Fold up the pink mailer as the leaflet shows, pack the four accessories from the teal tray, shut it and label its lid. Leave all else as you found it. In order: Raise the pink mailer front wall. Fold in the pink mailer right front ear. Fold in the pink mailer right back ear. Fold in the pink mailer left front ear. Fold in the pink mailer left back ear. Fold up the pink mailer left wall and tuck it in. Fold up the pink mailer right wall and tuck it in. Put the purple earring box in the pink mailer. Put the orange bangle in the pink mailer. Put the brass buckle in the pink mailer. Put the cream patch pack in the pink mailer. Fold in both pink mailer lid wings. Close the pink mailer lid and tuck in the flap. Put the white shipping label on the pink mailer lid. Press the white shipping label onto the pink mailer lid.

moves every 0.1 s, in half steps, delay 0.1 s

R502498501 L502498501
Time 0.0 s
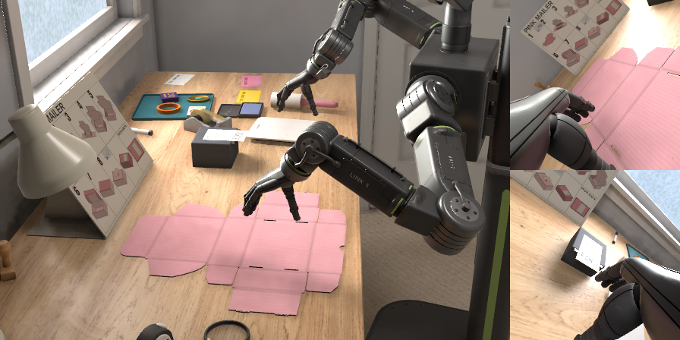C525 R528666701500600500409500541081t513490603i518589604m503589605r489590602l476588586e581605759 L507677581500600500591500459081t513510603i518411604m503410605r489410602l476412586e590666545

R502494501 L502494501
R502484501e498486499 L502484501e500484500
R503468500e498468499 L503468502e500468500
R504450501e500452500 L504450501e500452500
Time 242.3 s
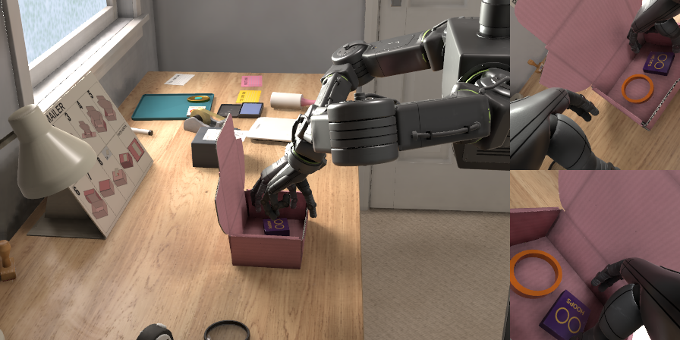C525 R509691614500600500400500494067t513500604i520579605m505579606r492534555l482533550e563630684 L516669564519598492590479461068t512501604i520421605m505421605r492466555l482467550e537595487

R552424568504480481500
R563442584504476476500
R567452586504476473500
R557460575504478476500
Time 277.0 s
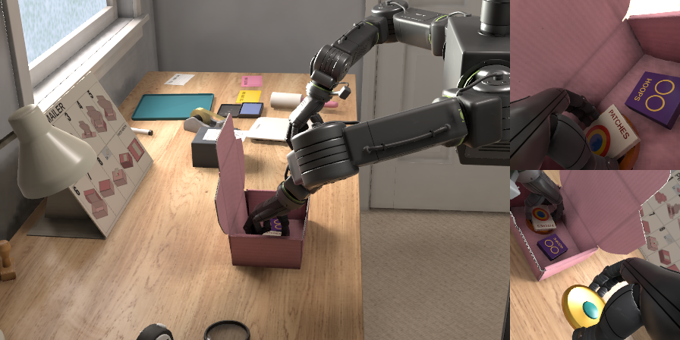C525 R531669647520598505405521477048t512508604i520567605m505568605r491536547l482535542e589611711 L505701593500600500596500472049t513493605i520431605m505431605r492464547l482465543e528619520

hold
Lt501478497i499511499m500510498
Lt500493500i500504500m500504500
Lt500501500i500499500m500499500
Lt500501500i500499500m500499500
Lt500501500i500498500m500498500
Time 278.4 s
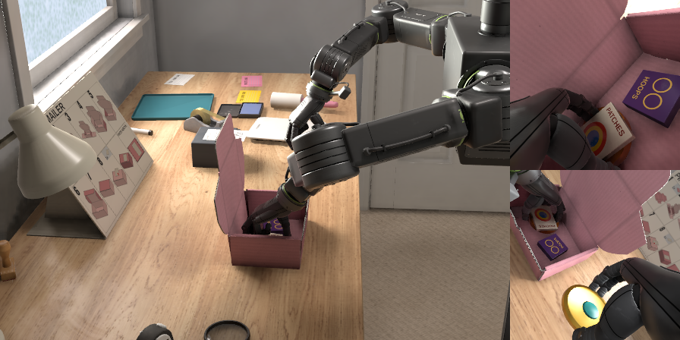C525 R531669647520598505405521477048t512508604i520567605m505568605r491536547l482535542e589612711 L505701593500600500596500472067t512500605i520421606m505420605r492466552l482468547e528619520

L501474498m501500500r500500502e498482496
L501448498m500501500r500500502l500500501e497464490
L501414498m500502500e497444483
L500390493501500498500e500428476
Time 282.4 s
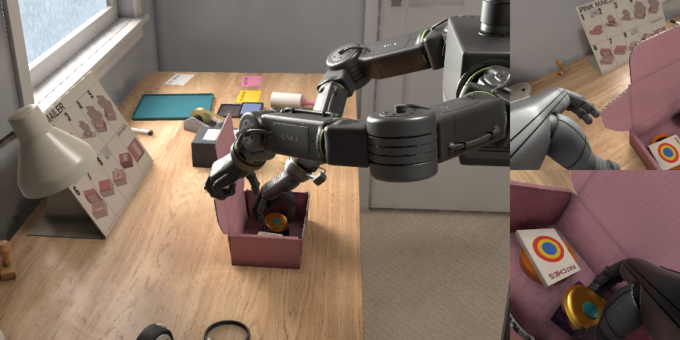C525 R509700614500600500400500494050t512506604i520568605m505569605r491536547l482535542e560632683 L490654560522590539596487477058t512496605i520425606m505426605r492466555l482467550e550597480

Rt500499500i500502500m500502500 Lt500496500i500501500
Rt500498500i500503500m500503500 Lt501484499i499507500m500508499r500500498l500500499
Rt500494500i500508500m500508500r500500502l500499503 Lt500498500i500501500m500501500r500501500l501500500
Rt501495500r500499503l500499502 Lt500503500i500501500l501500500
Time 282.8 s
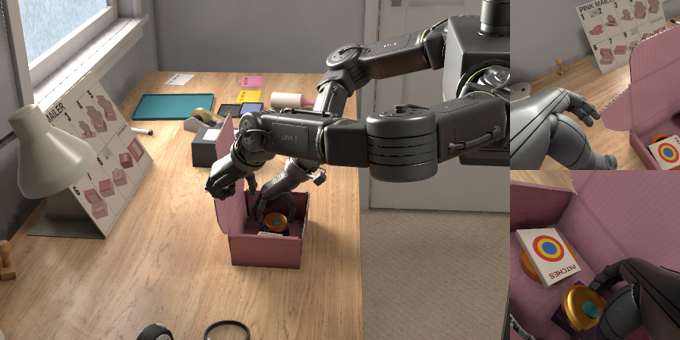C525 R509700614500600500400500494055t512504604i520571605m505572605r491536547l482535542e560632683 L489654560522590539596487477042t513486604i520430606m505432605r492466555l482467550e550597480

Rt501498500m500504500r500498506l501498505 Lr500500501l500500501
Rr500500504l500499502
Rr500500502l501498503
Rr500500502l500499502
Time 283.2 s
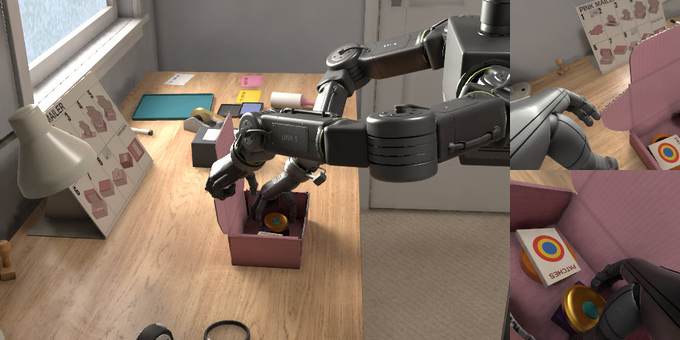C525 R509700614500600500400500494065t513501604i520577605m505578605r492535552l482533547e560632683 L489654560522590539596487477050t513492605i520430606m505429605r492466556l482467550e550597480

R502486501
R503464500r500500502l500500501
R502432501l500500501e493462510
R503402502r500500501e493446517
R506388516497502498500e503436531
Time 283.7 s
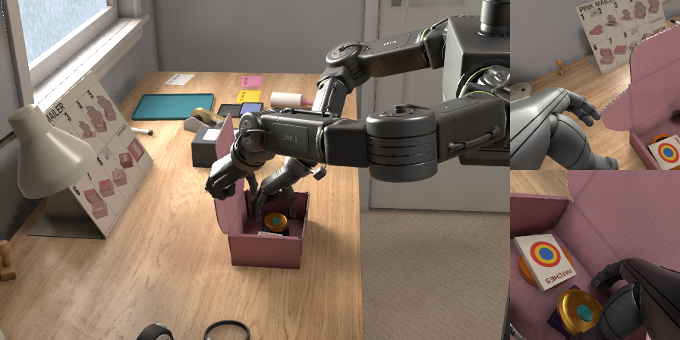C525 R509697613500600500400500494064t513501604i520577605m505578605r492534554l482532549e559630683 L489654560522590539596487477050t513492605i520430606m505429605r492466556l482467550e550597480

R513390544489504492500l501501501e527436556
R520404573480504483500
R523416599473506479500
R515424611468508480500
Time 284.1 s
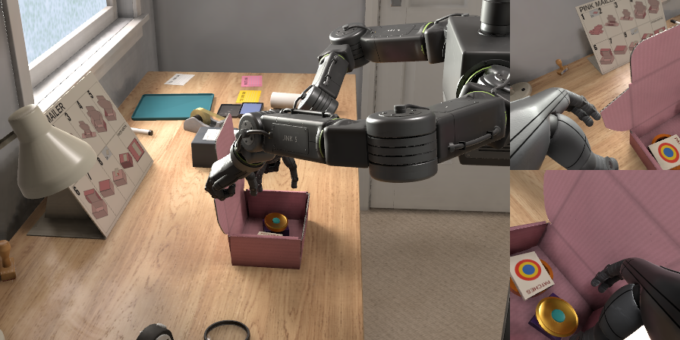C525 R511678619503600495400503495064t513501604i520577605m505578605r492534555l482533550e563620692 L489654560522590539596487477050t513492605i520430606m505429605r492466556l482467550e550597480

R500426615465512483500
R477424609464514489500
R457424602463516494500
R436432587462520498500 L489500505501496498500
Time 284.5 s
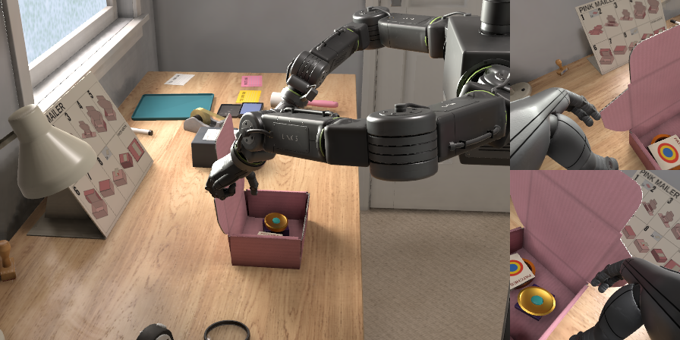C525 R512667634512597479401512499064t513501604i520578605m505578605r492534555l482533550e578613705 L490654560522590539596487477050t513492605i520430606m505429605r492466556l482467550e550597480

R416448568464524502500e507490505 L469504513507492497500
R410468544469524503500e482500490 L449506520511486498500
R416486522476522503500e465502480 L439508523514484498500
R438498508484516501500 L449508520511486498500
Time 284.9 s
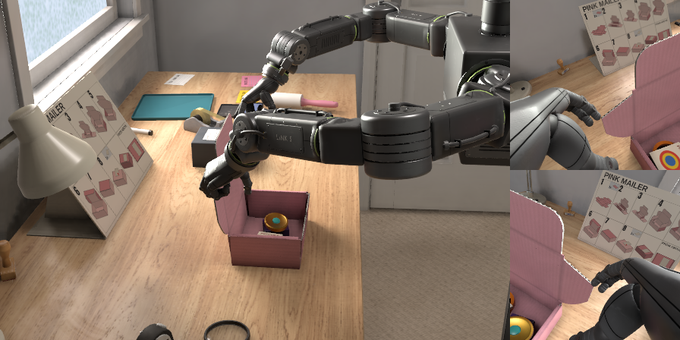C525 R499656648509589456401514508064t513501604i520578605m505578605r492534555l482533550e582611708 L485655562521588542597486480050t513492605i520430606m505429605r492466556l482467550e547597483

R466502500493510503500 L470504511
L489500505
L499498502502498501500
hold
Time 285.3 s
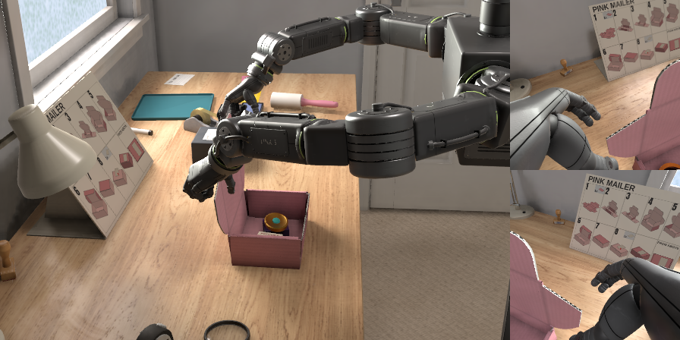C525 R491656649505586449402514514064t513501604i520578605m505578605r492534555l482533550e578611705 L478656565520586547598485485050t513492605i520430606m505429605r492466556l482467550e544599486

hold
hold
L503498500
R502506494497502500500t500506500i500495500m500494500 L505504503502498501500t500494500i500505500m500506500
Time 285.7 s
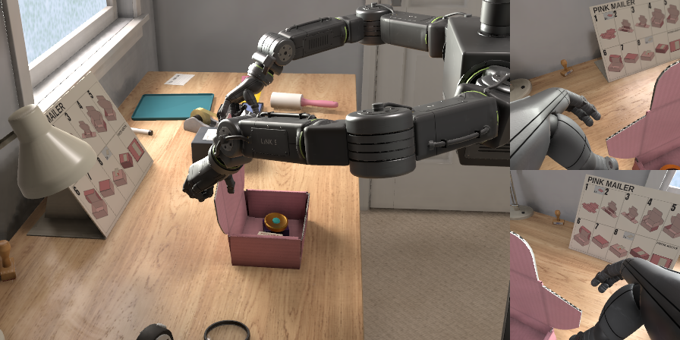C525 R491656649505586449402514515064t513501604i520578605m505578605r492534555l482533550e578612705 L478656565519586548598486486050t513492605i520430606m505429605r492466556l482467550e543599486

R502518487494504501500t500511500i500489500m500489500 L505518511504496501500t500488500i500511500m500511500
R502532480494506501500t500512500i500488500m500488500 L506532519507496500500t500488500i500511500m500512500
R500540476492508501500t500511500i500488500m500488500 L506542523508494499500t500495499i500502499m500502499l500500499
R501542474492508501500t500511500i500490500m500493500 L507544525508494499500t501484496i499508498m500508497r500500498l500500498
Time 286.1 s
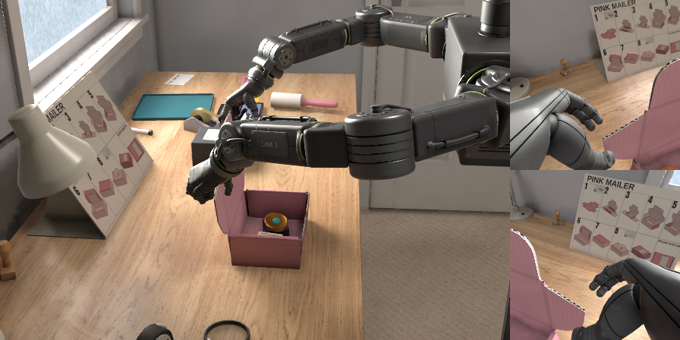C525 R491657648504585448402514516049t513508605i520570605m505570605r492534555l482533550e577613705 L478657566519585549598486487035t513485605i520437606m505437605r492466556l482467550e543600487

R501540474492508501500i500495500m500495500 L506542523507494500500t500498500i500502500m500502500r499500500l501500500e487512515
R502532480t500503500i500497500m500496500 L506532519506496499500t501491498i500506499m500506499r500500499l500500499
R502520487t500502499i500497499m500497499 L505518513t499505502i501499501m500499502r500500501l500500501
R502508494499502502500t501511497i499492498m500493498r500500499l500500498 L504508505m500498501
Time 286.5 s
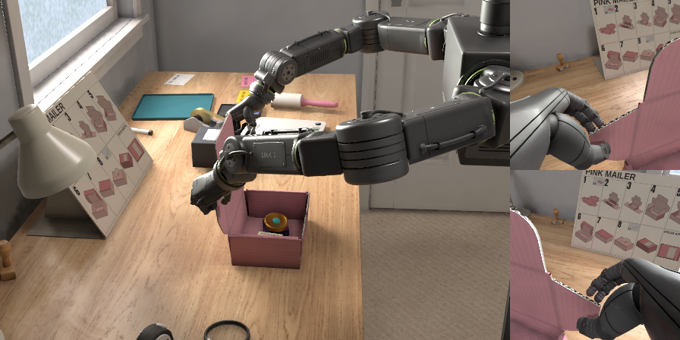C525 R490665643501583444403514520027t513520605i520559605m505559605r492534555l482533550e576616704 L479665570517583554598486489018t513474603i520444605m505444604r491466555l482467550e541602489

Rt500503500i500498500m500498500r500499500l500499500 Li500498501
Rt501509498i500497499m500496499r500500499l500500499 Lt500503500m500499500
Rt499495501i501504501m500503501r500500501l500500501
hold
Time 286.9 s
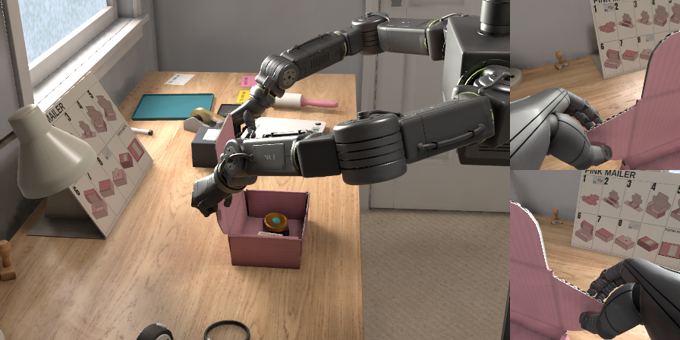C525 R490666642500582443403514520017t513526603i520554605m505555605r492534555l482533550e576617704 L479666571518582554598486490023t512478605i520442606m505442605r492466555l482467550e540603490

hold
Rt500497501i500501500
L501498498
hold
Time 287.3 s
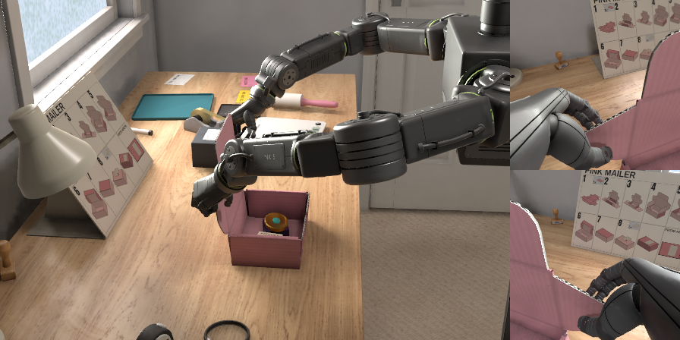C525 R490666642500582443403514520024t513521604i520557605m505557605r492534555l482533550e576617704 L479666571518582554598486490025t512479604i520442606m505442605r492466555l482467550e540603490

hold
hold
Rt500504500i500498500m500497500 Lt500497500i500504500m500503500
Rt500506500i500496500m500495500 Lt500495500i500506500m500505500
Ri500496500m500495500 Li500506500m500505500
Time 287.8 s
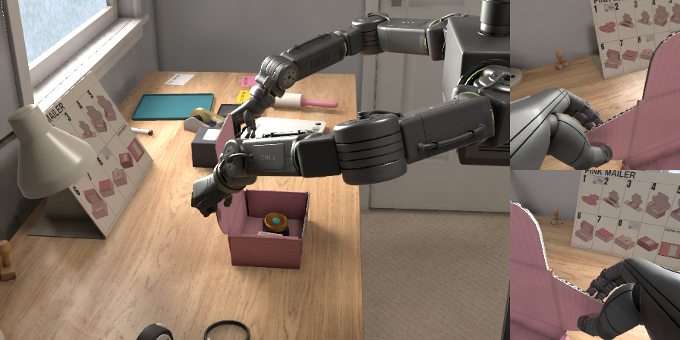C525 R490666642500582443403514520023t513522605i520557605m505557605r492534555l482533550e576617704 L479666571518582554598486490023t512479604i520443606m505443605r492466555l482467550e540603490

Rt500505500i500496500m500495500 Lt500496500i500506500m500505500
Rt500505500i500496500m500495500 Lt500496500i500506500m500505500
Rt500505500i500496500m500495500 Li500506500m500505500
Rt500505500i500495500m500495500 Lt500496500i500507499m500505500
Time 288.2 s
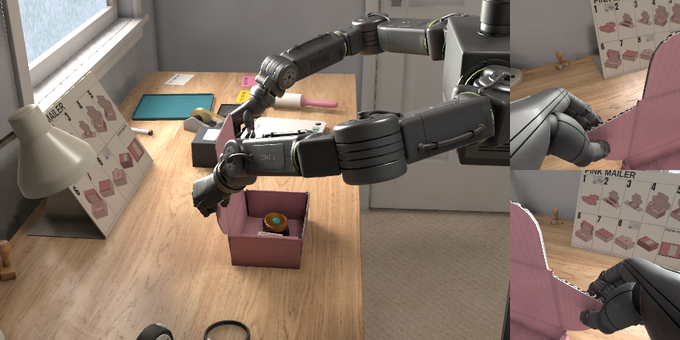C525 R490666642500582443403514520009t513529605i520551605m505549605r492534555l482533550e576617704 L479666571518582554598486490009t513473604i520452606m505450605r492466555l482467550e540603490

Rt500505500i500495500m500495500 Lt500496500m500505500
Rt500505500i500495500m500495500 Lt500496500m500505500
Rt500500499i500495500m500500499 Lt500496500i500501500m500504500
Rt500507497i499497499m500496498 Lt501494498i499504499m500503498
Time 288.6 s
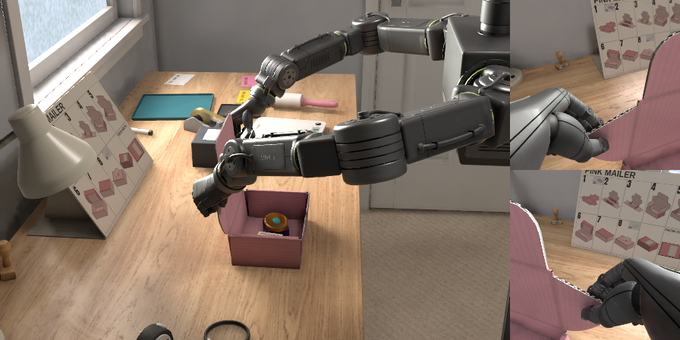C525 R490666642500582443403514520001t513532605i520545605m505546606r492534555l482533550e576617704 L479666571518582554598486490001t513470605i520456605m505456606r492466555l482467550e540603490

R503500500t502520492i498493497m499491495r500500498l500500498 Lt502482492i497509496m499508495r500500498l500500498
Rt504530485i497489494m499486492 Lt504472485i495515493m499513491l501500498
Rt504532483i496487493m498484491r500500497l501500498 Lt504471484i495515492m499514491r500500497
Rl501500498 Li495516492l501500498
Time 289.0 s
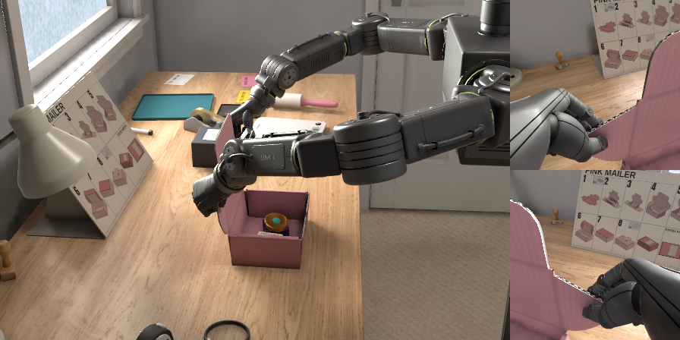C525 R490666642500582443403514520000t513535604i520544605m504545605r492534554l482533549e576617704 L479666571518582554598486490000t513467604i521458605m504457605r492466554l482467549e540603490

Ri498486493r500500498 Lr500500498
Ri502486493r500500498l500500498 Lr500500498l500500498
Rr500500498l500500498 Lr500500498l500500498
hold
Rr500500498l500501498 Lr500500498l500499498
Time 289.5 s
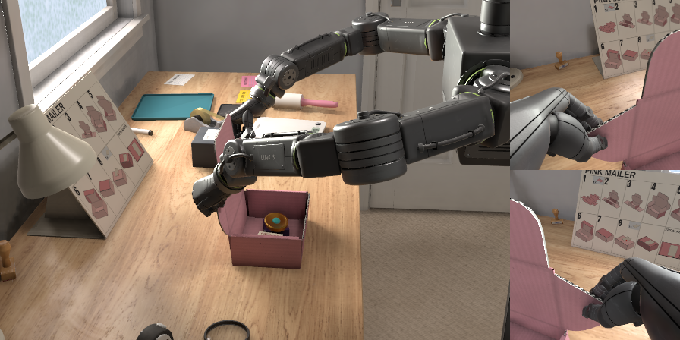C525 R490666642500582443403514520000t513535604i517544604m506545605r492534550l482533546e576617704 L479666571518582554598486490000t513467604i520458605m504457605r492467551l482467546e540603490

hold
R506498499500508500500 L506498499500490500500
R511498498500524500500i499487494m497484490r500501498l500501499 L511498498500474500500t504472485r500499499l500499499
R517498497500538500500 L518498498500462500500
R520498497500548500500 L522496501500454500500
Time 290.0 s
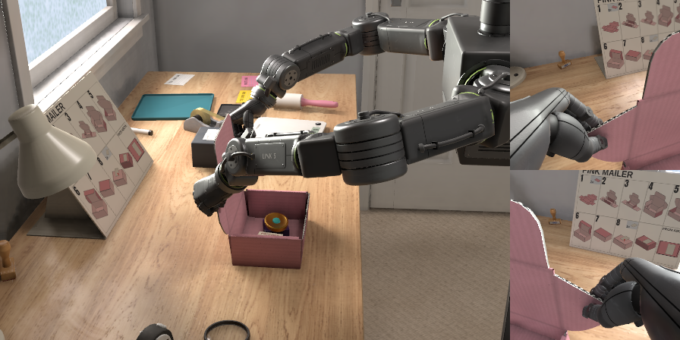C525 R491666642497582443404514525000t513535604i516544604m506545605r492534548l482534544e577617704 L479666571515582555599486495000t512467604i520458605m504457605r492466549l482466544e541603489

R523498494500550500500t504531483i502485493r500501499l500501499 L523496502499450502500r500499499l500499499
R526498491500552500500 L527496504500450503500
R528496485500552500500 L531496507502448501500
R531496477499552502500t504531483i500488494r499501500 L537494514502448501500
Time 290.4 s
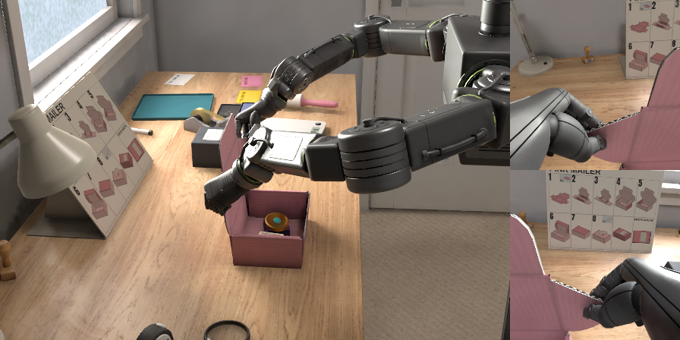C525 R493666641482583446414514550000t512535604i516543604m506545605r492535547l482535543e578619704 L482666571499583556597486522000t511467603i520459605m505455605r492465548l482465543e542605488

R533496467499550502500e470514476 L541494522502450501500m499517490r499499499e477510533
R531496456499550502500m498481489e452504464 L543494533502452501500
R526496445498546499500t506528484i500486493e435480454 L542496544502454501500
R518500437498540499500i500484492m498482490e418442442 L536498553501460498500
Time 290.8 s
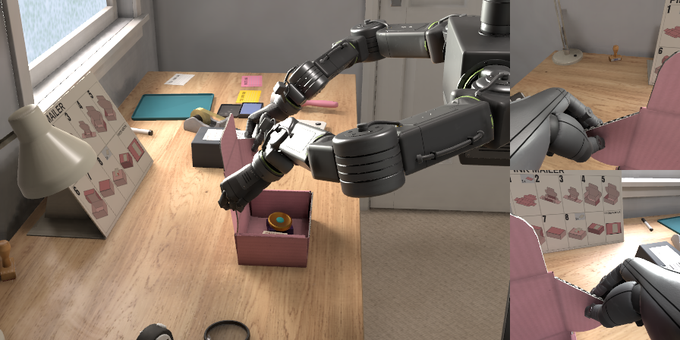C525 R498665638467582454433513573000t511536604i516546605m505545605r491536547l482536543e574621701 L488665572482582554586487549000t510466603i520458605m505455605r491464547l482464543e539607491

R511500449500530500500t502529483m499484490e426424445 L527500548501470498500
R507500466t499529484i498485494e450440460 Lt505473485i495520490m499513492
Re474464477 L512500521i495520490
hold
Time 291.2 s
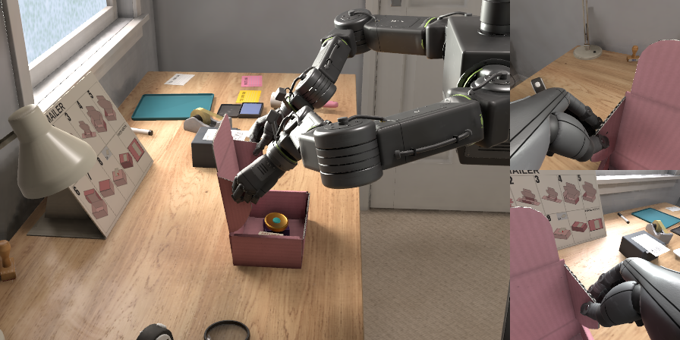C525 R500665632458582463449513585000t517536604i520548606m505545605r491536547l482536543e563612694 L491665578471582549574487566000t515467604i520454607m505457605r491464547l482464543e534609500

Rt496528484 L505500513501504498500
Lt501473486m500512493
hold
L505500511
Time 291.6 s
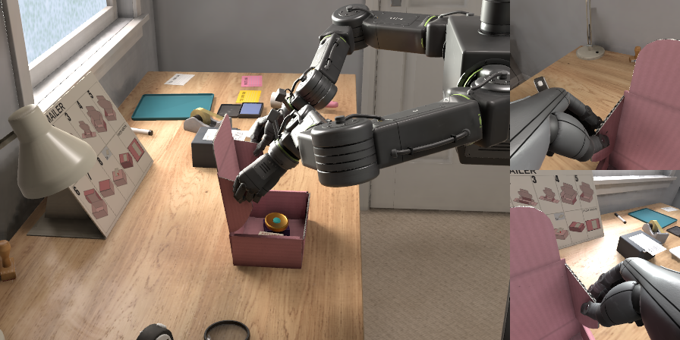C525 R500665631457583464451512586000t517536604i520549606m505545606r491536547l482536543e562610693 L492665578470582548573488567000t515467604i520453607m504457605r491464547l482464543e533609501

Rt496521489i498488495m499487492 Lt499479490i497517493m500509495
Rt498507497i500496499m500495498 Lt499493497i499506498m500503498
Rt500499500i501500500m501501500 Lt500501500i499500500m500499500
Rt500499500i500501500m502502500 Lt499501500i498499500m500498500
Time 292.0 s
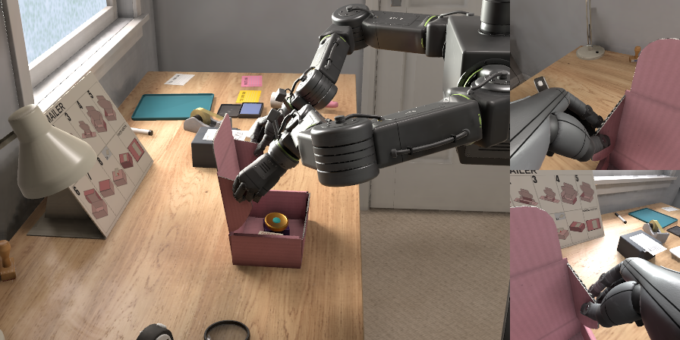C525 R500665631457583464451512586000t516536604i519550606m504545605r491536547l482536543e562610692 L492665578470582548573488567000t516467604i522452607m505457605r491464547l482464543e533609501

Rt499499500i500501500m500502500 Lt499502500i499499499m500498500
Rt499498500i500501500m500503500 Lt499502500i499499499m499497500
Rt499494500i500504499m500506500r500499501l500499501 Lt499505500i499495499m499493500r500501501l500501501
Rt497486500i500509499m500511500r500500503l501498502 Lt498511501i500489499m500488501l501502504
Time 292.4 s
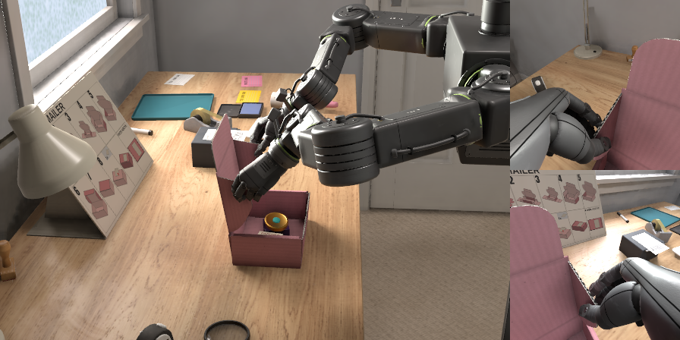C525 R500665630458582462449513585006t517532604i520553606m505549605r491536547l482536543e562610693 L492665580471582549574487566007t516470604i519448607m504454604r491464547l482464543e533609502

Rt497483500i500515498m500514500r500499503l501497503 Lt497516501i500484498m501484501r500501505l500501503
Rt497482500i500520498m500516500r501498504l501499504 Lt498518500i500481496m501482500r500501504l501501504
Rt498487500i500517498m500513500r500499505 Lt498512500i500486498m501485500l500500503
Rt499493500i500505500m500509499r500499504l500500502 Li501497500m501489499r500500502l500500501
